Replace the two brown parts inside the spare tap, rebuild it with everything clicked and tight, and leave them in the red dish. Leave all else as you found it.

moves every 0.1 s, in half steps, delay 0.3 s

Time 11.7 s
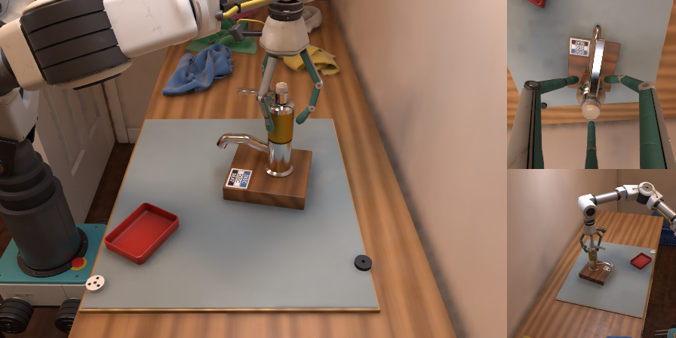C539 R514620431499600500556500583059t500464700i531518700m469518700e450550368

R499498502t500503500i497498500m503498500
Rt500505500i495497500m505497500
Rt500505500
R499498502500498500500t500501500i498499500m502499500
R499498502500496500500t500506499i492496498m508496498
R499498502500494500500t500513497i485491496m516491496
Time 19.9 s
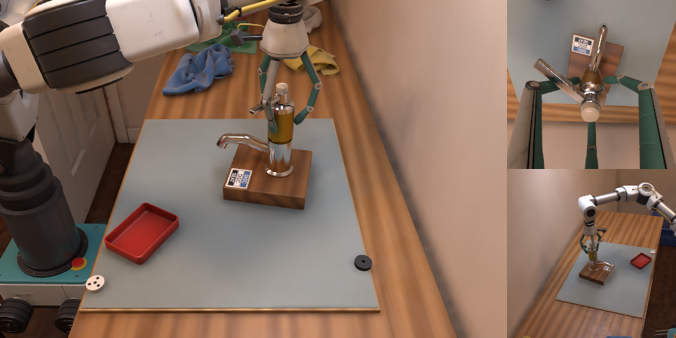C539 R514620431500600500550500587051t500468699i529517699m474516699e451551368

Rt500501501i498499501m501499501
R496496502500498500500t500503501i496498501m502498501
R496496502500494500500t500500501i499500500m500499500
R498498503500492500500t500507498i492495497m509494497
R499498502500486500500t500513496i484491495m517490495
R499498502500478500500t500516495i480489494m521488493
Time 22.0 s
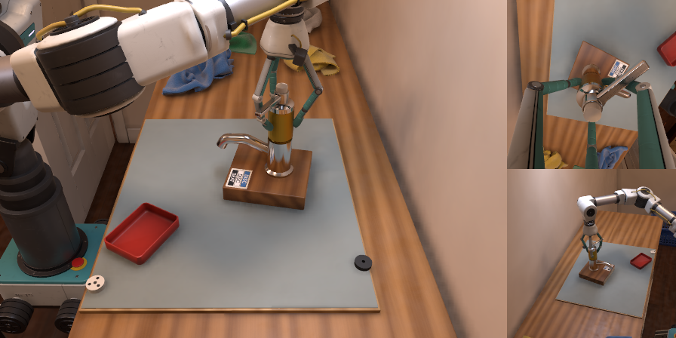C539 R514620431499600500402499518045t500471699i525515699m475515699e453558367

R498496503500348500500t500513497i483489495m520488494
R498496503501348498500
R498496503501346498500
R498496503500346500500e504514500
R498496503500346500500
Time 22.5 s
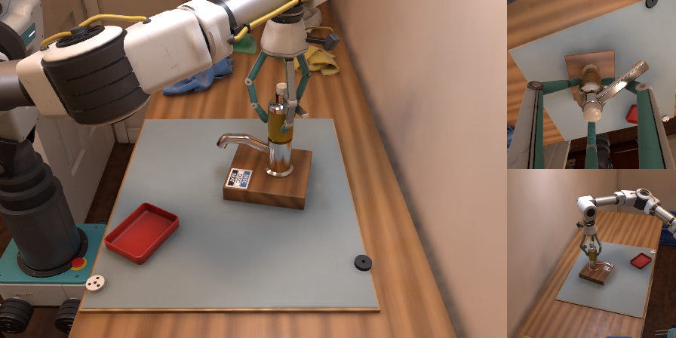C539 R514620430499600500441500419045t500471699i524515699m475515699e454562367

R498496503500346500500
R498496503502346501500
R498496503502346501500
R498496503502346501500i484489495m519488494e503512499
R498496503500346500500
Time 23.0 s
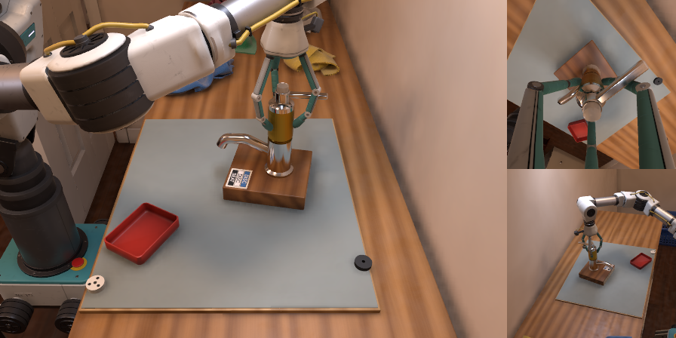C539 R514620431500600500538500408045t500471699i524515699m475515699e455564367

R498496503500348500500
R498496503500348500500m520489493
R499496502502354501500
R499496502502392501500
R497496501500436500500
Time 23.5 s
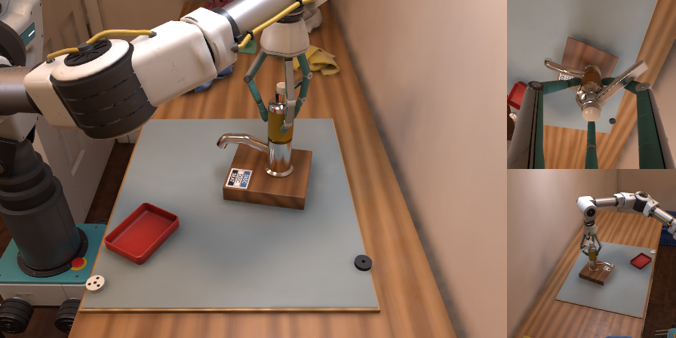C539 R514620431500600500599500484045t500471699i524515699m475514699e456566367

hold
Rt500515496i482489494m521488493
hold
hold
R498496503500502500500t500511497i486491496m516490495
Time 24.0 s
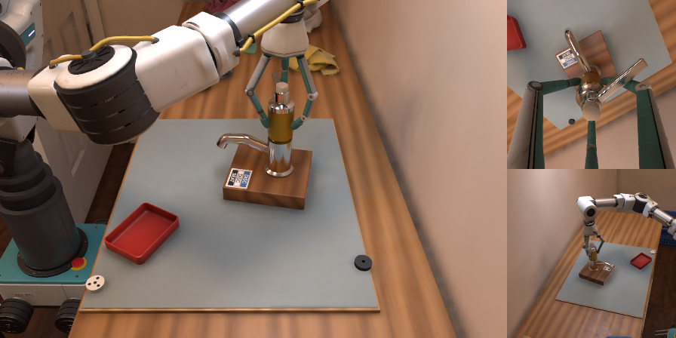C539 R514620431499600500592500540045t500470699i525514699m476515699e456567367

R498496503500508500500t500504499i495497499m505497499
R498496503500522500500t500499500i501500500m499500500
R496496502500542500500t500499500i501501500m499501500
R498498503500576500500t500499500i501501500m499501500e498494499
R499498502500608500500t500498500i502502500m498500500
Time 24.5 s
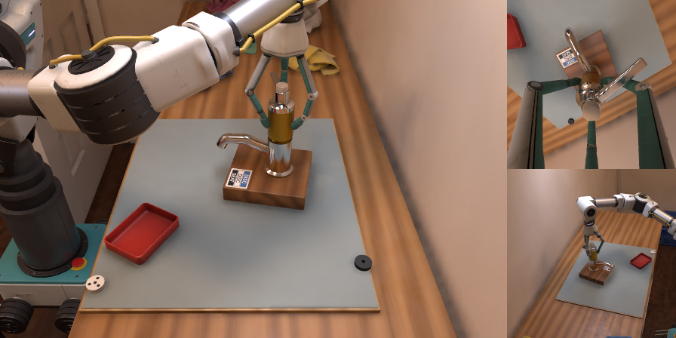C539 R514620431500600500592500539046t500470699i525514699m475515699e456567367

R499498502500630500500t500498500
R497498501500642500500
R497496501500646500500i501501500m498501500
R497498501499648502500i501501500e497490501
R499498502499648502500t500499500
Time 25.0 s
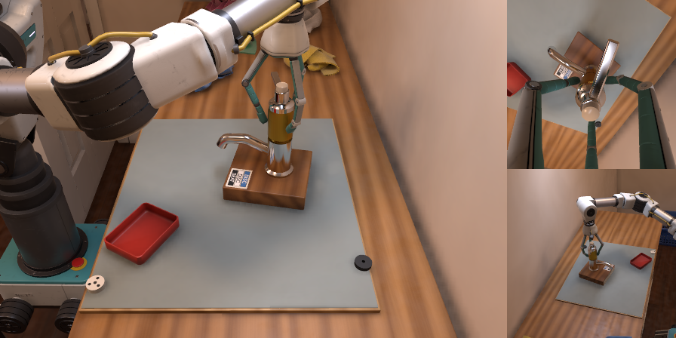C539 R514620431500600501596501472052t500467699i528516699m472516699e455566366

R498498503497648501500i501501500
R496496502498648499500
R496496502498646499500
R497498501498646499500
R499498502500648500500e497490501
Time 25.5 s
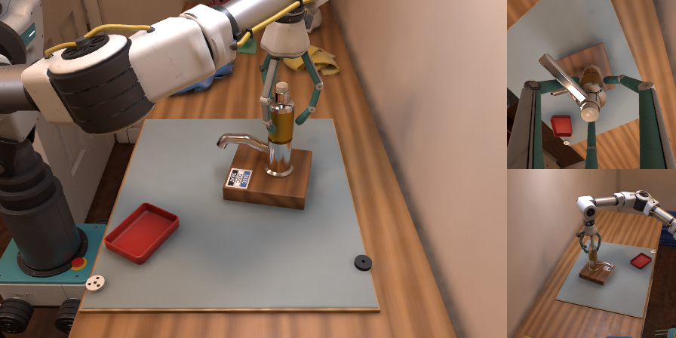C539 R514620431499600500530500405055t500466699i529517699m471517699e455563367

R499498502500648500500
R498496503500648500500
R496496502500648500500
R496498502497648501500e496488502
R499498502497648501500
